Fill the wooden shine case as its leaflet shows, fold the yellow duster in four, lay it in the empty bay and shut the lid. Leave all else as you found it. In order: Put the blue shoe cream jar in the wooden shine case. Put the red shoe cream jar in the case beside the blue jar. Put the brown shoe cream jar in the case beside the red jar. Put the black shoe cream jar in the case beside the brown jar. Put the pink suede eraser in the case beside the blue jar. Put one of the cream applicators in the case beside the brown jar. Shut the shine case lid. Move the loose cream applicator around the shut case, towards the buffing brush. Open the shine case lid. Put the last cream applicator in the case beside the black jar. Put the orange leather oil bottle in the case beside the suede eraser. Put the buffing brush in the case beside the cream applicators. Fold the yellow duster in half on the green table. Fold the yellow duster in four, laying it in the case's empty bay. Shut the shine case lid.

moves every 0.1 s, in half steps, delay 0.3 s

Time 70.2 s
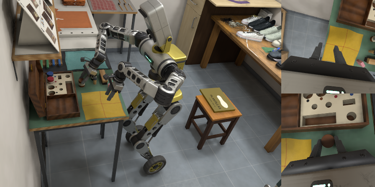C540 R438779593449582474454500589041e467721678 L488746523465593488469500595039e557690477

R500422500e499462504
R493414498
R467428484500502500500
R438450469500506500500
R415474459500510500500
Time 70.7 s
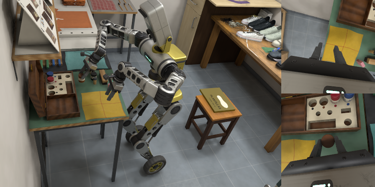C540 R437763593449582473454500589041e467714679 L488745523465593488469500595039e557690477

R403490454500512500500
R398498452500512500500
R398502452501510502500e476498423
R398504454499510503500e480498420
R403508456499512503500e485502418
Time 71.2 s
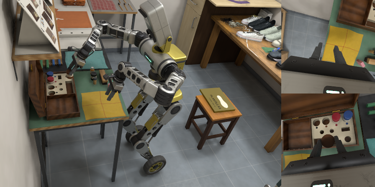C540 R415756582448583478462500592041e460712664 L488745523465593488469500595039e557690477

R428532466
R455554480501504502500
R478562493
R495554498
R500532500
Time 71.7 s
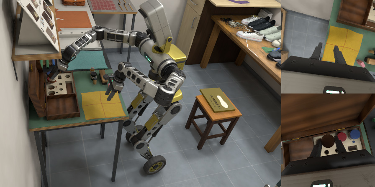C540 R393763572446582483469500595041e457714645 L488746523465593488469500595039e557691477

hold
hold
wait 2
R500502500
R499506498
R499516498
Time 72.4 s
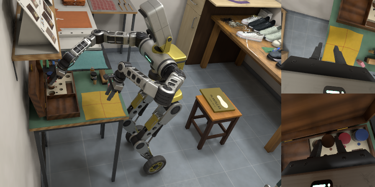C540 R392770572445582483469500595041e457718644 L488746523465593488469500595039e557691477

R500526500
R500530500
R500528500
R502518499
hold
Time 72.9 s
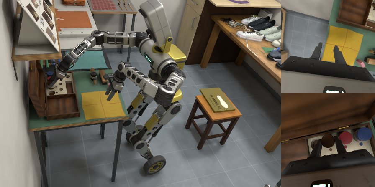C540 R392775572445582483469500595041e457720644 L488746523465593488469500595039e557691477

hold
R500504500499500498510
R500504500499500498505
R500498500500500500500
R502474499
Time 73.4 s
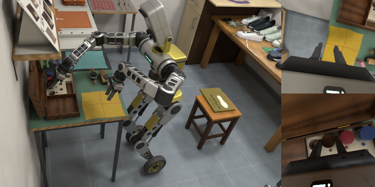C540 R392777572445582483469500595051e457721643 L488745523465593488469500595039e557691477

R506452504
R521448516500494500500
R541460530500486500500
R564478547500478500500
R583494559500472500516
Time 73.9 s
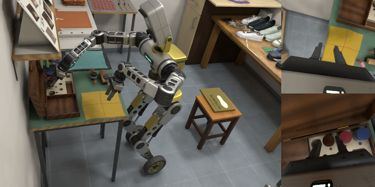C540 R394770573446582482468500595046e457718647 L488746523465593488469500595039e557691477

R593500564500468500500e531492610
R596502565499468498500e540492605
R594502566499468498500e550494601
R594504566500468500500e556492597
R597504567502468499500
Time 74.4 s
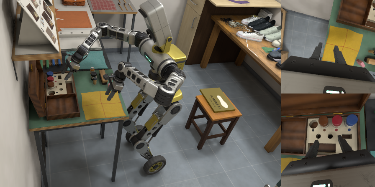C540 R416767588452582468445500583062e464716674 L488745523465593488469500595039e557690477

R599502566501468497500
R596500565499468498500
R588502562499470498500
R568510548502478499500
R546514532502484499500
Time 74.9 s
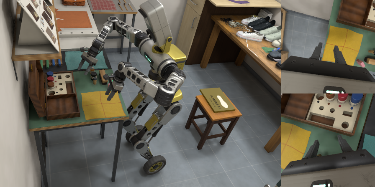C540 R442767606463582456423500564062e483714699 L488745523465593488469500595039e557691477

R523512515
R508506505499498498500
hold
hold
hold
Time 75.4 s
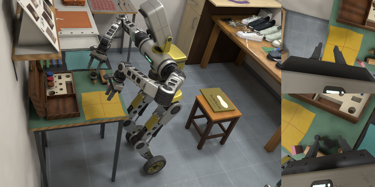C540 R453769614469582452416500554062e495713707 L488745523465593488469500595039e557691477

R503500503500488500500
R510500505500478500500
R510500505500478500500
R510500503500480500500
R505500502500488500500
hold
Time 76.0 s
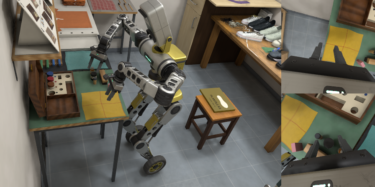C540 R455769615474582449411500545062e497712708 L488745523465593488469500595039e557691477

hold
hold
hold
R500522500
R500542500
R500548500
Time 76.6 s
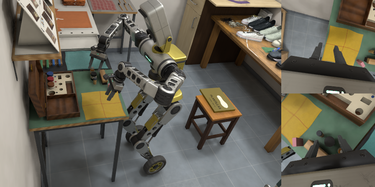C540 R456769615478582447408500538062e497712709 L488745523465593488469500595039e557691477

R498540501
R498524501
R500508500500500500475
hold
hold
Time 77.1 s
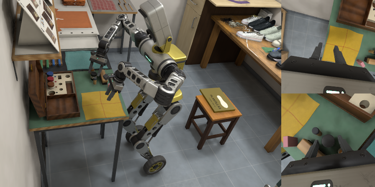C540 R455779615478582447408500538062e495713707 L488746523465593488469500595039e557691477

hold
R500496500
R500470500500500500494
R499438498
R499416498
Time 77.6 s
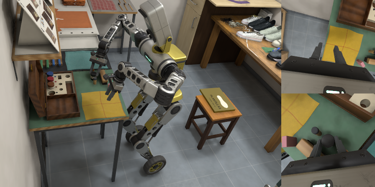C540 R456779615478582447408500538041e495713708 L488746523465593488469500595039e557691477

R493412492
R468430469500502500500
R441456443500504500500
R424480425500506500500e408500433 Le500500500
R418492419500508500500
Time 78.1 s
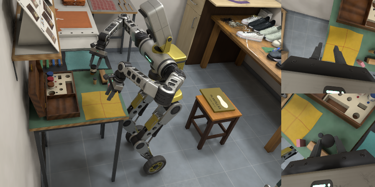C540 R453759612478582447408500539041e494712707 L489745523465593488469500595039e557691477

R414498416499508503500
R414502414498508501500
R414500416498508501500
R412500417501508502500
R412500417501508502500e454500402
